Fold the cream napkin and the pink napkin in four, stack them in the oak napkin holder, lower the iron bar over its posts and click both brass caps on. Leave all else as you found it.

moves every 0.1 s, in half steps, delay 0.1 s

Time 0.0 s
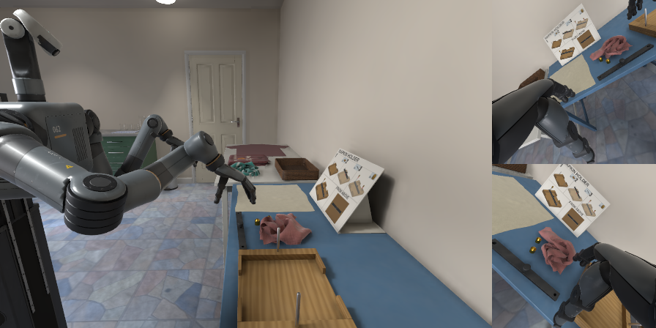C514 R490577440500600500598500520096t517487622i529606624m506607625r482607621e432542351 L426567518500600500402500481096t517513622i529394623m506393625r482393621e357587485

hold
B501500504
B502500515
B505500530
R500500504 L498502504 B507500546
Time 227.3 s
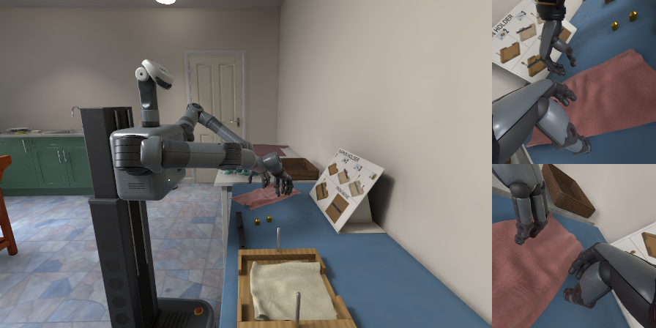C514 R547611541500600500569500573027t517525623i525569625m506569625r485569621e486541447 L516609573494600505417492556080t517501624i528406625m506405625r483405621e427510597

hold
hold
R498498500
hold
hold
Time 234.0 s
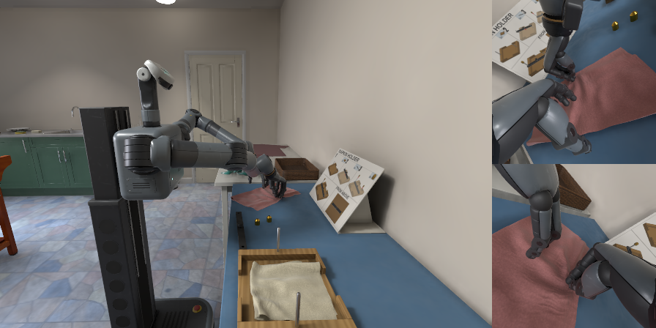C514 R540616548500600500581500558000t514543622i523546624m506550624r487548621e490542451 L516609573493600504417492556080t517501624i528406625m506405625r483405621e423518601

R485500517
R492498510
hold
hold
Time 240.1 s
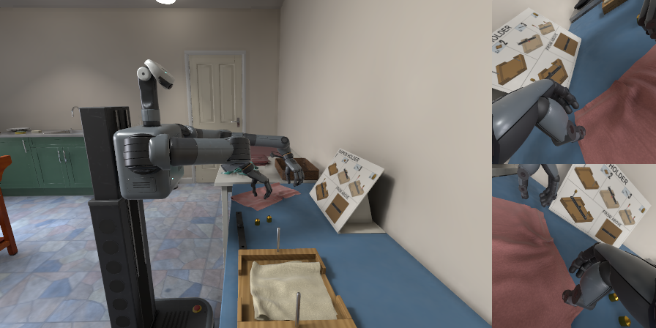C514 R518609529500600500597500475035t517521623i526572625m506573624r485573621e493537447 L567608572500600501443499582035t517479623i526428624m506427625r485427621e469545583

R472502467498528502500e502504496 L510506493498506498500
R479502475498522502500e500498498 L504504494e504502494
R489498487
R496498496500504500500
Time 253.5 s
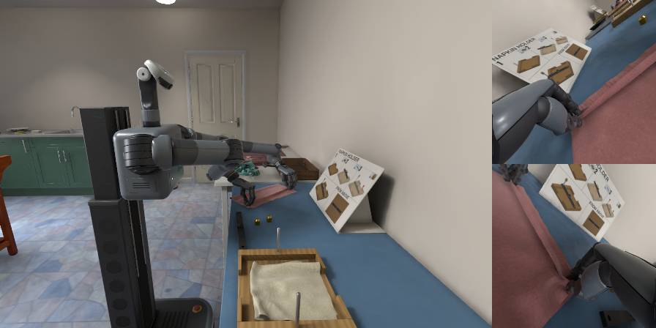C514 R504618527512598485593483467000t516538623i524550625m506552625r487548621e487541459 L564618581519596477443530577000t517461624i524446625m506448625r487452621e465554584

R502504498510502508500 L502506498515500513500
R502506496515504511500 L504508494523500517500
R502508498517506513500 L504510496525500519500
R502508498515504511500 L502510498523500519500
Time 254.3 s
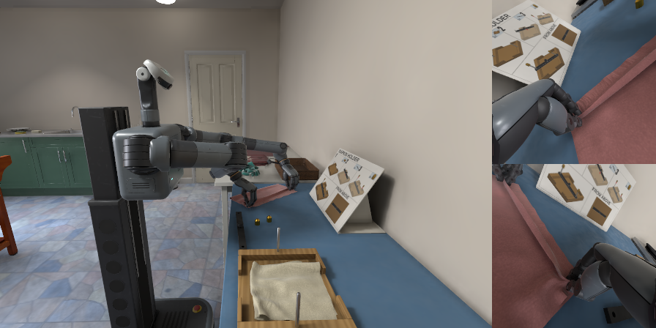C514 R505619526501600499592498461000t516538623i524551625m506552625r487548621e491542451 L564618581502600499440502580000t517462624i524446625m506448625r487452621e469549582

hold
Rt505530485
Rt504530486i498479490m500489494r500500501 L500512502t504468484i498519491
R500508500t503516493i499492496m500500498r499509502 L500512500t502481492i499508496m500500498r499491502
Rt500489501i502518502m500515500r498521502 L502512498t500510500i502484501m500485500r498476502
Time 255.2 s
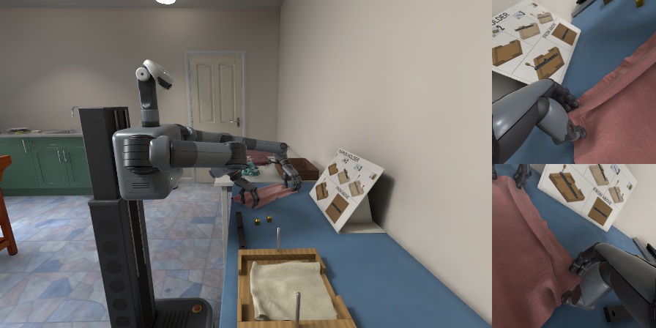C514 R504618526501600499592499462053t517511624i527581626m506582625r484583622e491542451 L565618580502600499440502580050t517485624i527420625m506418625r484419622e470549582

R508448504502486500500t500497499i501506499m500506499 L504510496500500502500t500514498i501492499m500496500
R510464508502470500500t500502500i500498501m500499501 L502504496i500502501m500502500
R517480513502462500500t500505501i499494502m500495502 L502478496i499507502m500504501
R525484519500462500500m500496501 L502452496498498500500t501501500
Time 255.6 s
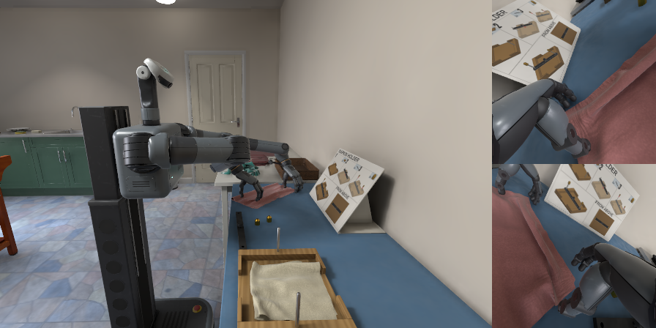C514 R506609527501600500597499475069t517504623i528590624m506590624r484587621e493536447 L566619579500600500440501580075t517501622i528409624m506411624r484413621e471549580

R529486525500462500500 L498446496498488500500t500494502
R531488528502460500500i500499500 L488460497500476500500t500492501
R535492530502460502500 L476474499500468500500t500493501
R538494532502460502500e504490490 L466482496498464500500
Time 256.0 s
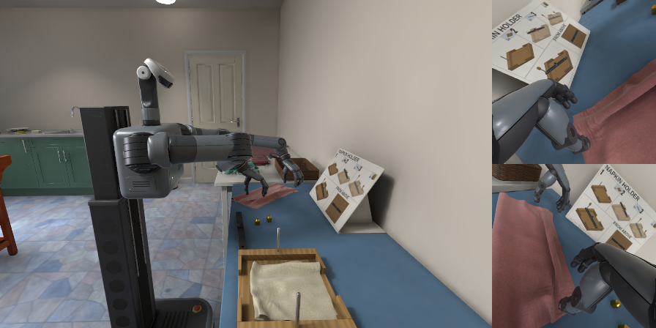C514 R513606533500600501600500504064t517506624i527587625m506588625r484587621e494533444 L565609578500600500431501572066t517496623i527413625m506413625r484413621e466544586

R540496532502460500500e502492494 L454488496496464500500e428458548
R538496532502462500500e502498494 L446490495496464500500t500499500
R537496530504462500500e502500494 L440490495498464502500
R535498528504462500500 L436492493498464502500
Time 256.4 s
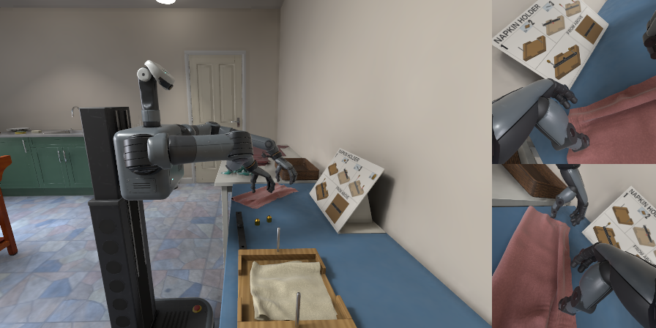C514 R520606539499600501596501529064t517506624i527587625m506588625r484587621e494532443 L556607578501600499416502554064t517494623i527413625m506413625r484413621e451536596

R533502524502460500500 L436494493498464500500
R531502524502460502500 L436498493496464502500
R531500526502462502500 L440500495496464502500
R531502526504462500500 L444500495498462502500
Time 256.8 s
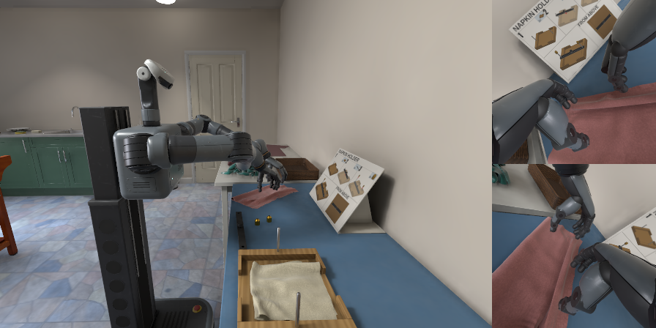C514 R528605545497600502581501559064t517506624i527587625m506588625r484587621e494532442 L541605577501600498403501526064t517494623i527413625m506413625r484413621e437526601

R531504526504460500500 L448502493498462502500
R531504524502462500500 L452500494498464502500
R525504519502468500500 L452500496498464500500
R517504515502476500500 L452502498496464500500
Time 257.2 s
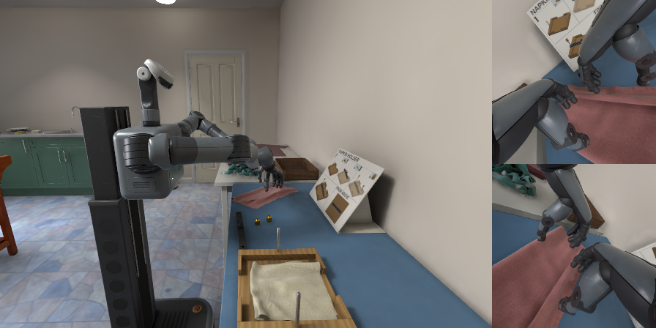C514 R535606550496600503561500579064t517506624i527587625m506588625r484587621e493535446 L530605577501600497400501499064t517494623i527413625m506413625r484413621e427522602

R510502508 L452504496496462502500
R504500502500496498500 L454504496498464502500
L462504496500472500500
L474504497500478500500
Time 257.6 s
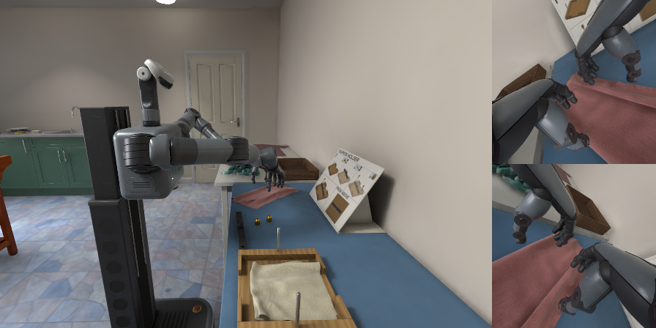C514 R537607552496600503554500584064t517506624i527587625m506588625r484587621e492537449 L520606576502600496404500473064t517494623i527413625m506413625r484413621e421517601

L486504499
hold
L500500500
hold
hold
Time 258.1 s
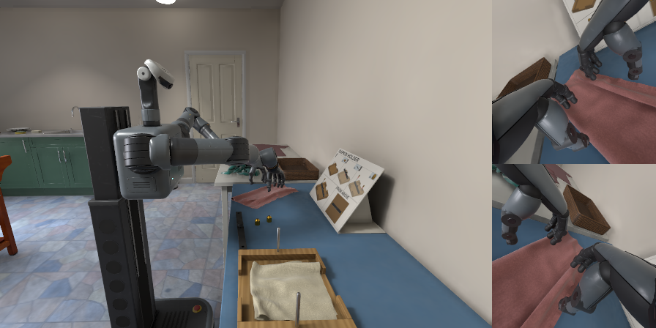C514 R537607552496600503555500584064t517506624i527587625m506588625r484587621e492537449 L517607576502600496406500466064t517494623i527413625m506413625r484413621e419516601

hold
hold
R500498500
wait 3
R504524502500502500500 L494524496500490500500
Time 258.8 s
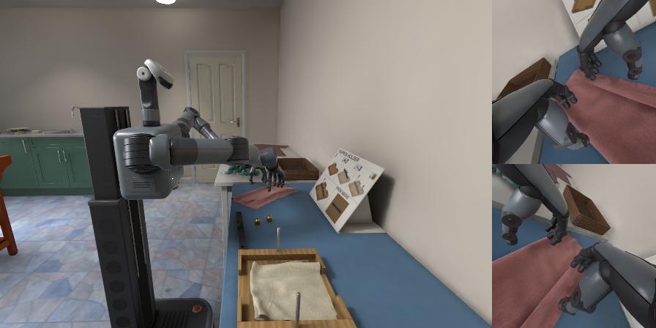C514 R537607552496600503555500584064t517506624i527587625m506588625r484587621e492537449 L518607576502600496406500466064t517494623i527413625m506413625r484413621e419516601

R506548506500504500500e489524521 L490548492500482498500
R504554506 L494554494500484498500
R504544504502502498500 L498544498
R502536500 L498536498500498500500
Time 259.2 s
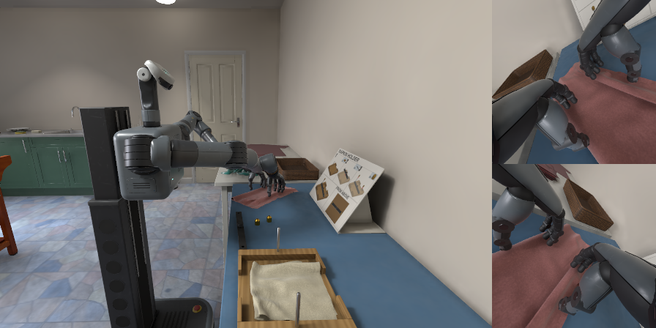C514 R538615553496600503556500583064t517506624i527587625m506588625r484587621e490541452 L517615575503600496410501457064t517494623i527413625m506413625r484413621e422521602

R498532498 L498532498500498500500
R500520498500500500500 L500520498
hold
Rm500499500
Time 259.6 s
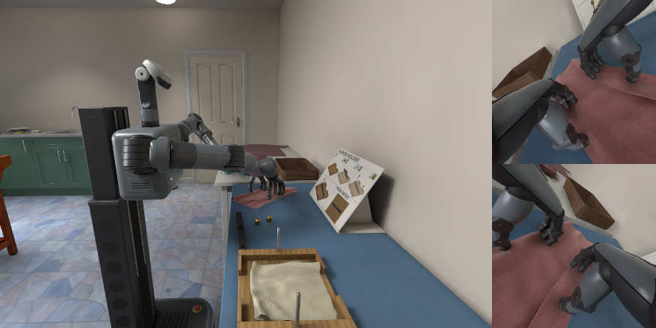C514 R537619553497600504556498583063t517507624i527587625m506588624r484587621e489545453 L516619574504600497410502456063t516493623i527413625m506413624r484413621e424525603

hold
Lt501500501
Rt500503500i500497500m500497501r500497500 Lt501496501i500503500m500503501r500503500
Rt500505500i500495500m500495500r500495500 Lt501494500i499506500m500505500r500505500
Ri500495500 Lt501495500r500505500
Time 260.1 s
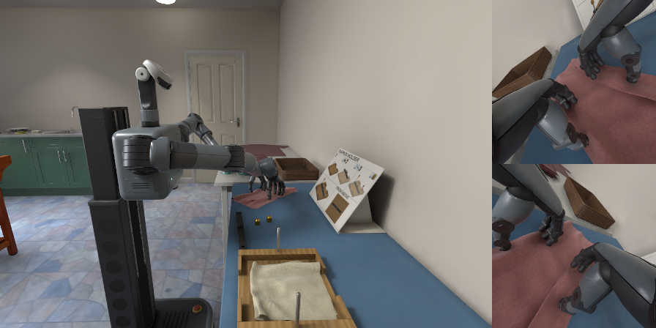C514 R537619553497600504556499583063t517507623i527586625m506587624r484585621e489545453 L516619574503600497410501456062t516493624i527414625m506413624r484414621e424525603

Rt500505500i500495500m500495500r500495500 Li499505500m500505500r500505500
Rt500506500i500495500m500495500r500495500 Lt501494500i500505500m500505500r500505500
Ri500495500r500495500 Li500505500r500505500
Ri500495500m500495501r500495500 Li500505500m500505500r500505500
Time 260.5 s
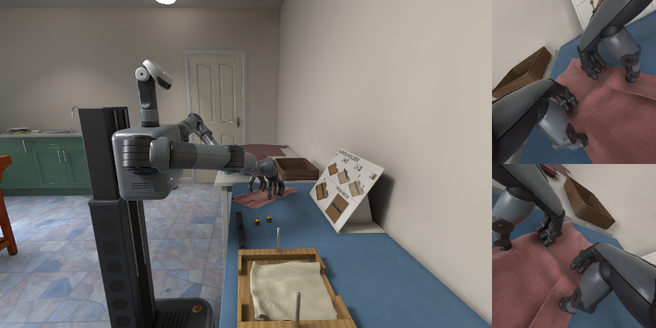C514 R537619553497600504556499583056t517508623i527580625m506583624r485579621e489545453 L516619574503600496410501456055t516492623i526421625m506418624r485421621e424525603

Rt500506500i500495500m500496501r500495500 Lt501494500i500505500r500505500
Ri500495500m500496500r500495500 Lt501494500i500505500m500504500r500505500
Rt500506500i500495500m500495500r500494500 Li500505500m500504501r500505500
Rt500506500i500495500r501494500 Lt501493501i500505500m500504501r500505500
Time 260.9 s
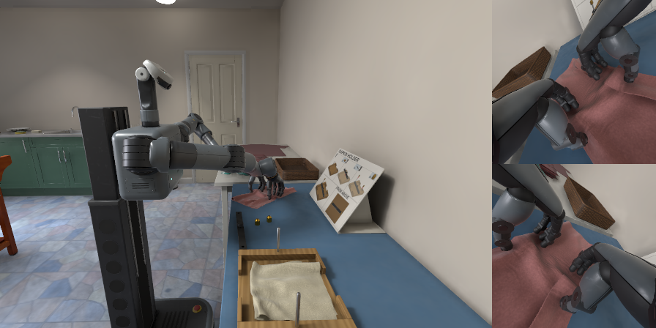C514 R537619553497600504556498583051t517510623i526575625m506580624r485574621e489545453 L516619574503600496410501456050t515490623i526426625m506421624r485426621e424525603

Ri500495500m500496500r501494500 Li500505500m500504501r500505500
Rt500507500i499495500m500496500r501494500 Lt501493500i500505500m500505500r500505500
Ri499494500m500496501r501494500 Li500505500m500505500r500505500
Ri499494500m500496501r501494500 Lt501493500i500505500m500505500r500504500
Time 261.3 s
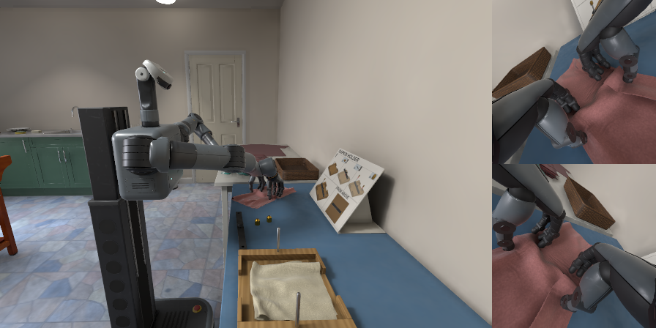C514 R537619553497600504556498583044t516512623i526571625m506574624r486566621e489545453 L516619574503600496410501456043t515488624i525433625m506424624r486433621e424525603

Rt501507500i499493499m500496500r501494500 Lt501493500i500505500m500505500r500505500
Ri499493499m500495500r501494500 Lt501493500i500505500m500505500r500505500
Rt501506500i499493499m500495500r501494500 Lt501497500i500505500m500505500r500505500
Rt500507500m500495500r501494499 L500518506i500505500m500505500r500505500
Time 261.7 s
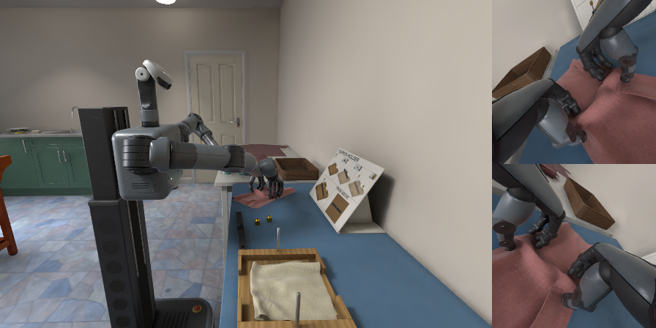C514 R537619553497600504556498583035t517516623i525564625m506570624r486558621e489545453 L516619574503600496410501456035t516485624i525439625m506429624r486439621e424525603

Ri500496500m500495500r501494499 Li499505500m500505500r500505500
Rt500502500i500496500m500496500r501494500 Li499506500m500504500r500505500
Ri500496500m500496500 Li499506499m500504500r500505500
Ri500496500m500496500r500496500 Li499507499m500504500r500505500
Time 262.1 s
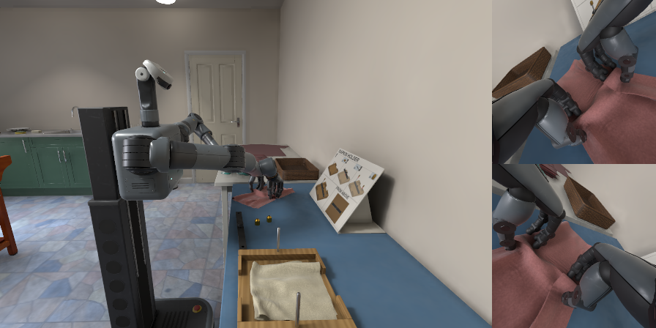C514 R537619553497600504556499583028t516517624i525559624m506565624r487551621e489545453 L516619574504600496410502456031t516486624i524444625m506434624r487445621e424525603

Ri500496500m500496500 Li499507499m500504500r500505500
Ri500495500m500496500 Lm500504500r500505500
Ri500495500m500496500 Li500504499m500504500r500504500
Ri499494500m500496501 Lm500504500
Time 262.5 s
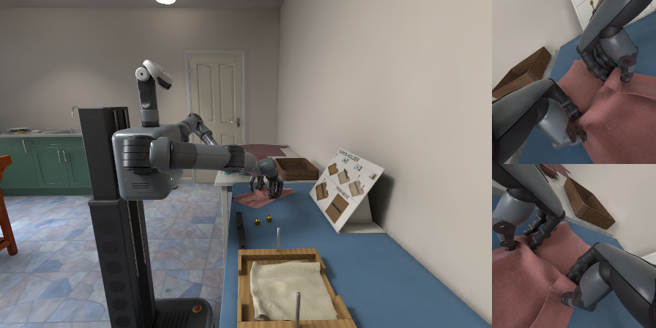C514 R537619553497600504556499583025t516516624i524555625m506560624r487548621e489545453 L516619574503600496410501456025t516486623i524451625m506438624r487450621e424525603

Ri499494499m500496500 Lm500504500
Ri499494498m500495500 Lm500504500
Rm500495500 Lm500504500
Lm500504500
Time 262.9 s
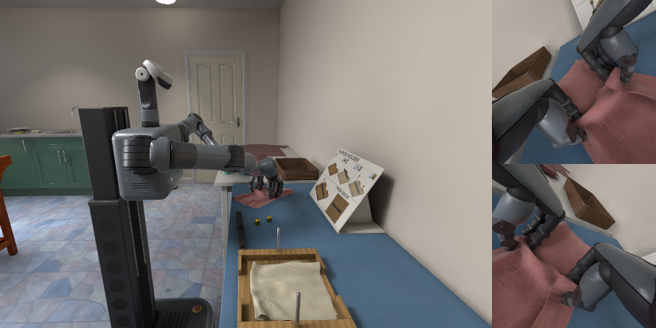C514 R537619553497600504556499583018t516517623i524548624m506555624r487548621e489545453 L516619574503600496410501456022t516485623i523453624m506442624r487452621e424525603

Rm500496500 Lm500504500
Rm500496500 Li500498501m500504501
Rm500496501 Lm500504501
Rm500496501 Lm500502500
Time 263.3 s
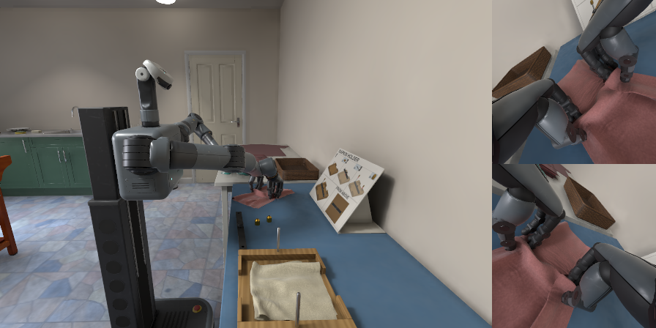C514 R537619553497600504556499583016t517517623i524547623m506551624r487548621e489545453 L516619574503600496410501456020t516485624i524452624m506445624r487452621e424525603

Rt501515499i500499500m500499500 Lt502479498i499507498m500502499
Rt502527495i499493497m500497498 Lt503467493i499514494m500505497
Rt503538489i499486494m500494496 Lt504458488i499518491m500507496
Rt503533488i499485493m500492496 Lm500508497
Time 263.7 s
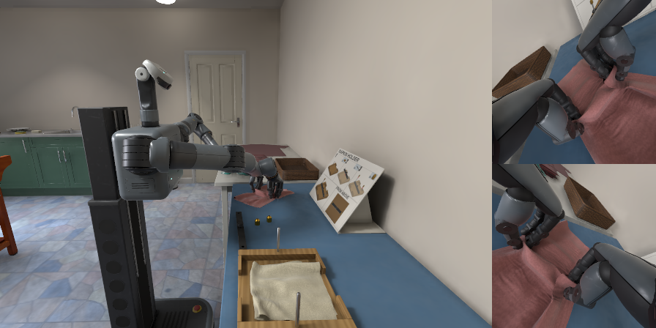C514 R537619553497600504556499583001t517529623i523546623m506547623r487548621e489545453 L516619574503600496410501456002t517472622i523456623m506449623r487453621e424525603

Rt503530488i499484492 Lt504470489m500508497
Rt504532488m500491497 Lm500508497
Rt504533487m500492496 Lt504470488m500509496
Lt504470488
Rt504533487
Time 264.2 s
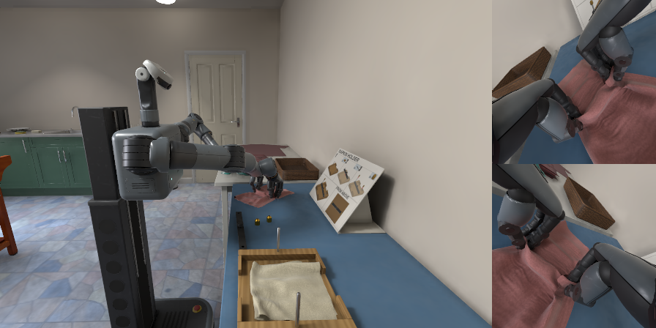C514 R537619553497600504556498583000t517529623i523545623m506546624r487548621e489545453 L516619574504600496410502456000t516469623i523454623m506452623r487453621e424525603

Lt504470488m500509496
hold
hold
Lt504469487
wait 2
R504494500498500502500 L500492506
R504470500 L500468506498500504500
R502448500498494500500 L502448502m500509496
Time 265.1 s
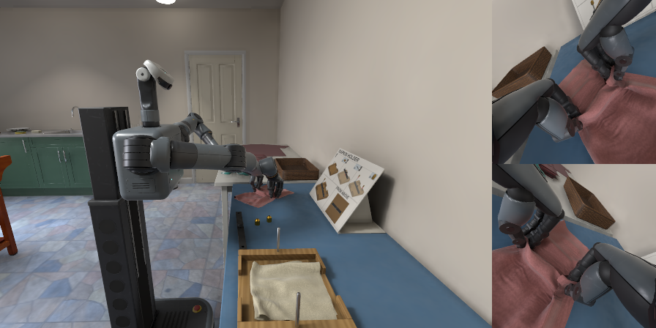C514 R537617553496600503556500583000t517530623i523546623m506547624r487548621e489544453 L516617574503600496410501456000t516468622i523453624m506453623r487453621e424524603

R498436500500486500500t504533486m500491495 L500438496
R494438500500484500500e506468496 L500438496
R498448502500484500500e502470496 L502448498
R500472502 L502472500
